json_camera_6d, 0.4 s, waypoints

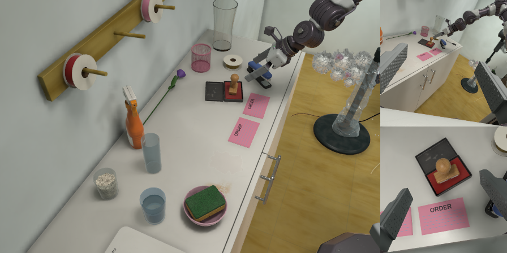R 225 -207 1180, -62 34 71, 37 -67 64, 104. L 323 144 470, -14 -62 77, 99 -15 6, 104. Camera 846, 0 -69 -72
{"right": {"position": [0.225, -0.207, 1.180], "rotation": [-0.694, -0.659, -0.289, 0.372, -0.672, 0.640], "gripper": 0.104}, "left": {"position": [0.323, 0.144, 0.470], "rotation": [-0.077, -0.767, -0.637, 0.987, -0.150, 0.060], "gripper": 0.104}}

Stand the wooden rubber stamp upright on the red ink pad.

{"done": true}
